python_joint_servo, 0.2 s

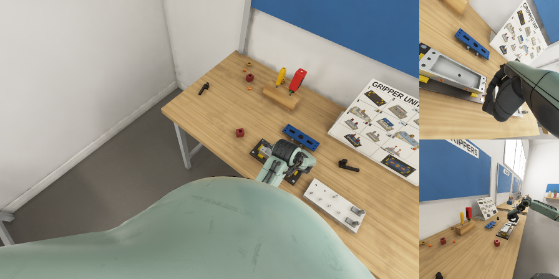R joints 23 2 109 -23 -82 17, 487 -247 81, -19 -11 -98, 69 -72 -5, 0, tips 22 44 129, 26 63 131, 8 54 76, -14 51 67. Torso joints 773. Base. Camera 94 17 887, 49 12 -86, 24 -97 0
arm.servo_j([0.393, 0.029, 1.899, -0.395, -1.440, 0.295])
arm.gripper.move(0.000)
arm.move_thumb(0.022, 0.044, 0.129)
arm.move_index(0.026, 0.063, 0.131)
arm.move_middle(0.008, 0.054, 0.076)
arm.move_ring(-0.014, 0.051, 0.067)
torso.move(0.773)
base.move(0.000, 0.000, 0.000)

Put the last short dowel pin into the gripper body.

arm.servo_j([0.232, 0.071, 1.858, -0.457, -1.513, 0.430])
arm.move_thumb(0.023, 0.049, 0.126)
arm.move_index(0.026, 0.058, 0.128)
arm.move_middle(0.008, 0.053, 0.077)
arm.move_ring(-0.013, 0.051, 0.068)
